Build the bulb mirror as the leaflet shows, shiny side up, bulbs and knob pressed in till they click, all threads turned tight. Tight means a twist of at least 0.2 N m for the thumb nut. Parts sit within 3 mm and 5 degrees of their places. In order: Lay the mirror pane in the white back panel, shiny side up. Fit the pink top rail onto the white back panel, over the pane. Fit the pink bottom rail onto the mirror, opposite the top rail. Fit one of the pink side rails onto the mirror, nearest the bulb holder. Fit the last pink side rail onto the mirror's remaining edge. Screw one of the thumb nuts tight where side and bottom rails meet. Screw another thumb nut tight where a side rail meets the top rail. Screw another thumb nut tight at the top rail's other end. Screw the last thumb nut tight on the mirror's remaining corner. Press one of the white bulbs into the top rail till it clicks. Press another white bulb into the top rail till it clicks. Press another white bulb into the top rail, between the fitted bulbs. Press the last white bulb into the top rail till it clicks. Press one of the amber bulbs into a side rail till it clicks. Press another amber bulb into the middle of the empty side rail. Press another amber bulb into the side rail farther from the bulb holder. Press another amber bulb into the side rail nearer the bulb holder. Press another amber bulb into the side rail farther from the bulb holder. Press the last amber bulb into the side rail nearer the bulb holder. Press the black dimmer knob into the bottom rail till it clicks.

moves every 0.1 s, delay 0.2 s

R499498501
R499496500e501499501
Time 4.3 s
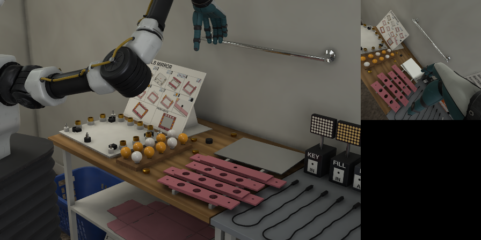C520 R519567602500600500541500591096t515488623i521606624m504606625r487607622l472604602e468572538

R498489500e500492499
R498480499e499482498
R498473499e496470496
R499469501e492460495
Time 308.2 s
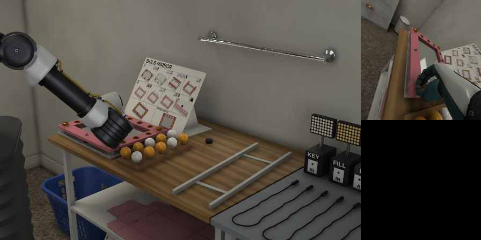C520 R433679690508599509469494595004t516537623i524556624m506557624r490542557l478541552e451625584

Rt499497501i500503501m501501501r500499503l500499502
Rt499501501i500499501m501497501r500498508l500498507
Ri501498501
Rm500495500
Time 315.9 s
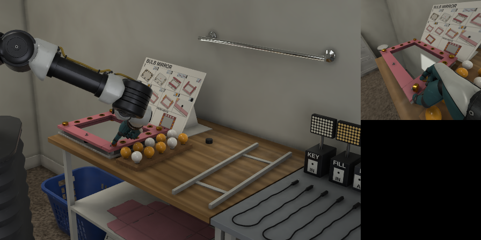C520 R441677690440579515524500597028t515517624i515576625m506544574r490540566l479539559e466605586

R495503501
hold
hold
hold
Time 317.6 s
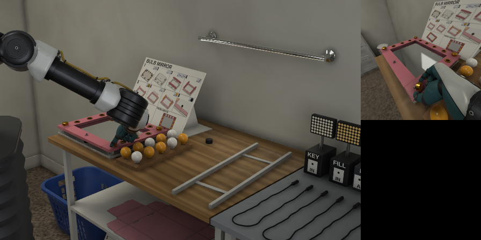C520 R439679690440579515524500597016t515525624i515567626m506544574r490540566l479539559e463610585

Rt500504500i500499500
Rt500501500i500497499
Rt500504499i501493498r500500499
Rt501508498i502488497m500500497r500500497l500500497
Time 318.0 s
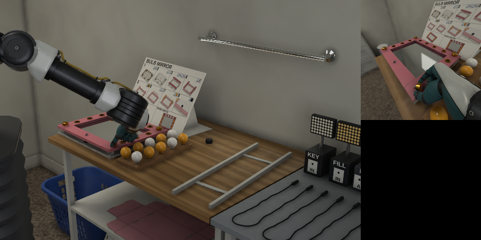C520 R439679690440579515524500597012t515527625i515565626m506544574r490540566l479539559e463610585

Rt501510497
Rt501511497m500500497r500500497
Ri501490497m500500497r500500497l501501498
Rm500500497r500500497l501501498
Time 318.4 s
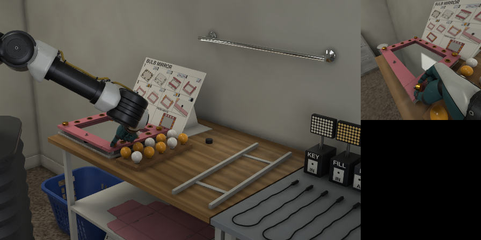C520 R439679690440579515524500597011t515527624i516563625m507544571r490540564l479539557e463610585

Rm500500497r500500497l501501498
Rm500500497r500500497l500500498
R498496500
R498494500500500499500m500500497r500501497l500500498
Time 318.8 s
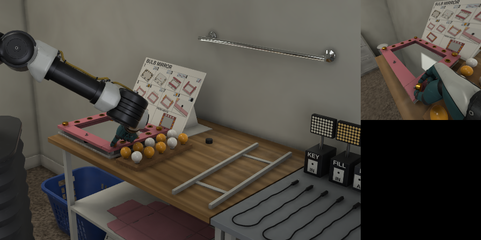C520 R439679690440579515524500597011t515528624i515563625m507544568r490540561l479540554e463610585

R497490501499500495500
R494487502497500490500m500500497l500501498
R491487503496500484500
R489489504495500480500m500501498r499501499
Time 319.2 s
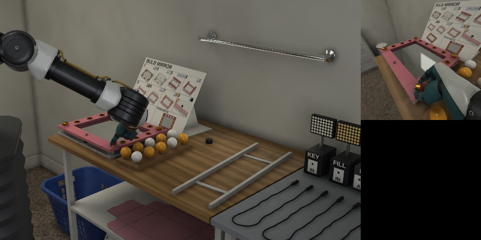C520 R438677691446583513524501597011t515528624i515563625m507544564r490541557l479541552e463609584

R488491506495500477500
R488492507495500476500
R488494508495499476500r500501499
R487496508495498477500
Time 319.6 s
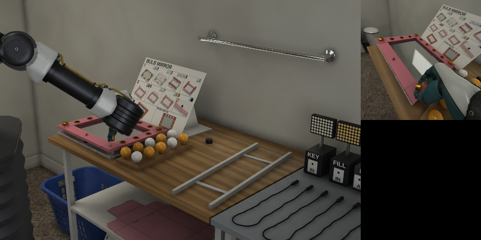C520 R435674692469595508524500597011t515528624i515563625m507545563r490542557l478541551e459616585

R485498509494498477500
R484499509494498476500
R484500510494497476500
R484501509495497476500
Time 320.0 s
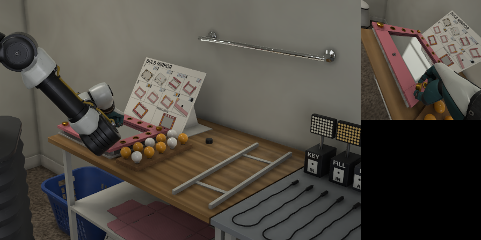C520 R432673695500600501523499597011t515528624i515563625m507545563r490542556l478541551e441633590

R484501509495497476500
R484501508495497476500
R485502509494497476500
R486503509495498477500
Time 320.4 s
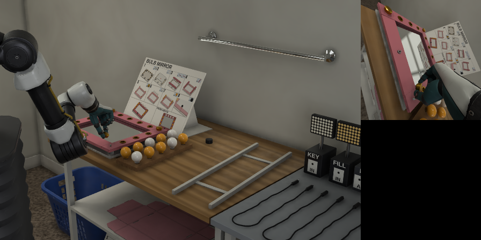C520 R427674699532595495519499598011t515528624i515563625m507545563r490542556l478541551e415644599

R487504509495499477500
R487506508496499477500
R489507507496499478500
R491506506497500481500
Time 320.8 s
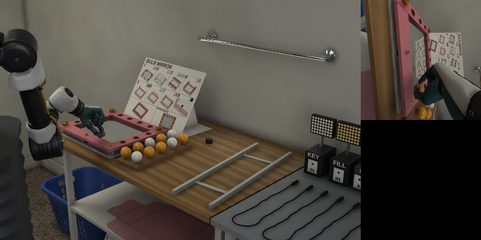C520 R422675703563577489517501599011t516528624i515563625m507545563r490542556l478541551e393646606

R494503504499500487500
R496501502499499492500
R497500500
R498499500500500499500
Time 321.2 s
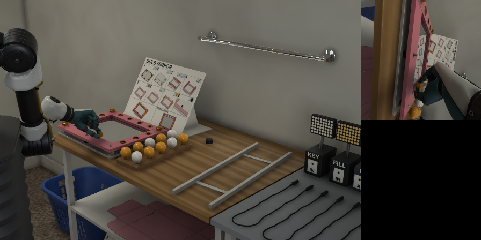C520 R420677705577563487516500599011t516528624i515563625m507545563r490542556l478541551e388645608

hold
hold
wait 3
R501498498
hold
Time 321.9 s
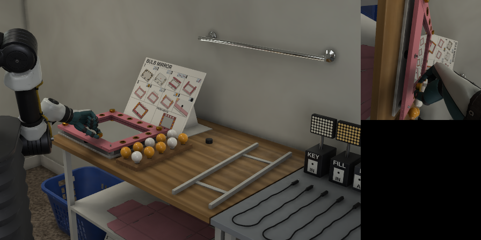C520 R420677705578562487516501599011t516528624i515563625m507545563r490542556l478541551e387644609

hold
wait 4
Rt500510498i502489497r500501500l500501500
hold
hold
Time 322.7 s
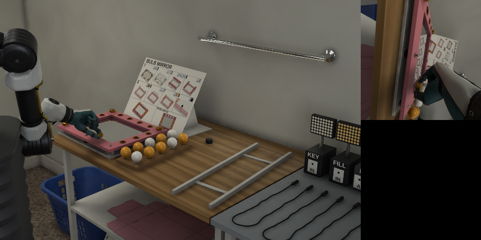C520 R420677705578562487516500599011t515528624i515563625m507545563r490542556l478541551e387644609

hold
R499502499
R499506499
R499509499
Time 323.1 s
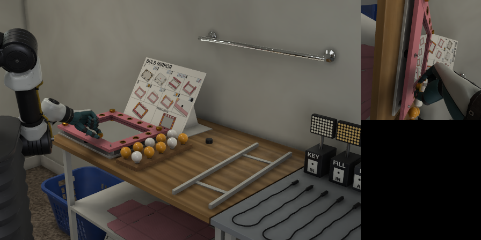C520 R420678705578562487516500599011t515527624i516563626m507545563r490543556l478542551e387644609

R499508499
hold
hold
hold
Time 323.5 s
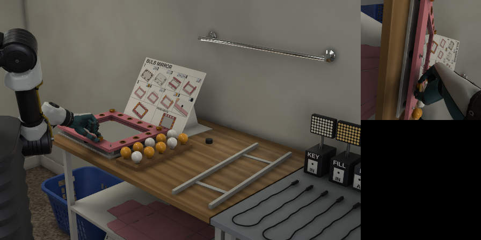C520 R420682705578561487516500599011t515527624i516563626m507545563r490543556l478542551e387644609

R499499499t500505499i500495499
Rt500499500i500499500
Rt500498500i500502500
Rt500496500i500504500
Rt500490500i500512500m500500502r500499502l500499501
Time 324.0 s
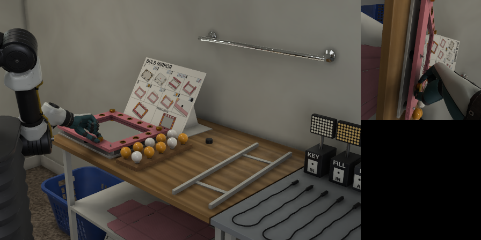C520 R420682705578561487516500599014t515526624i515564626m507545563r490543556l478542551e387644609

Rt500489500i500515500m500497504r500500504l501498505
Rt500494500i500514499m500498508r500499504l500499503
Rt500499500i500507499m500498508l501498505
Ri500499500m499500506r500497504l500499504
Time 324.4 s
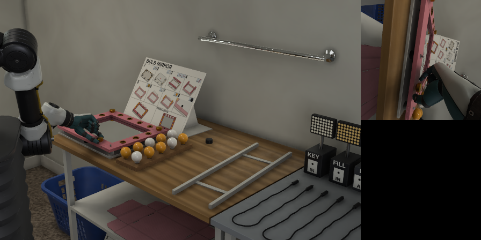C520 R420682705578562487516500599028t515517625i515576626m507543565r490542559l478541554e387644609

Rm499501504r500498504
Rt501501500i500496500r500499504
Rr500500502l501500501
Rr500500502l501500501
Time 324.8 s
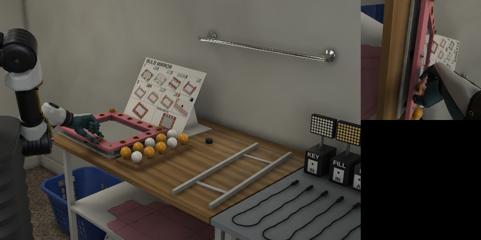C520 R420682705578562487516501599028t515517624i515577625m506543573r490540564l478539558e387644609

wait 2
R500495500t501501500
R500492500500499500500
R500485499499496502500t500501500
R499482498497491505500
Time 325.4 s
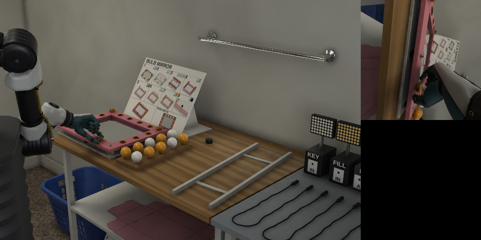C520 R420681705578562487516501599027t515517624i515576625m506543574r490540566l479539559e387644609

R501482497493483509500
R502486496490476513500
R502488497489473515500
R501490498489472516500
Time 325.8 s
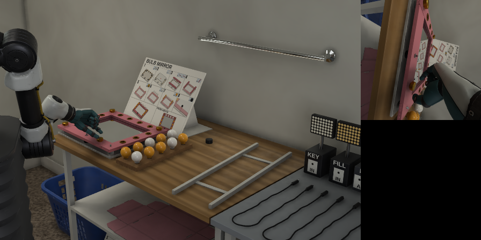C520 R420676705575566493503506600027t515518624i515576625m506543574r490540566l479539559e390646606

R501492498489471516500
R502492498488471516500
R502493498488471517500
R502493499488471517500
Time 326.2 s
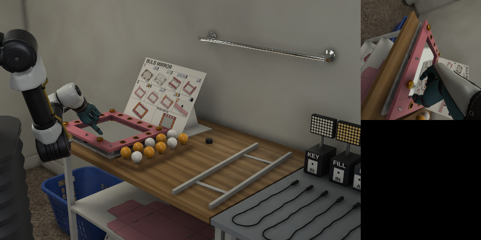C520 R420673705556582510458518589027t515518624i515576625m506543574r490540566l479539559e410644603

R502494499488471517500
R503494500488471517500t500499500
R503494500487472517500
R504494500488472516500
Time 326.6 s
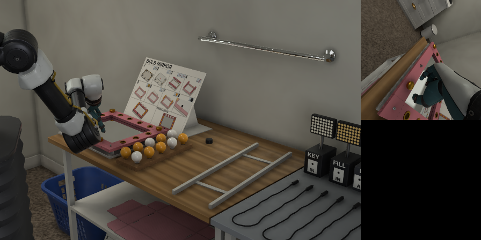C520 R420671704536592513427519565027t515518624i515576625m506543574r490540566l479539559e426637607

R503495500489474515500
R503496501491478514500
R501496501493485510500
R500497500495490506500
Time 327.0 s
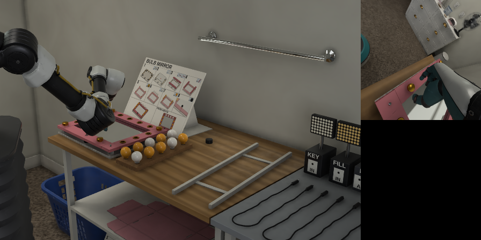C520 R421670704509599505404507526027t515517624i515576625m506543574r490540566l479539559e433625622

R499498498
hold
R500498498500500500500
hold
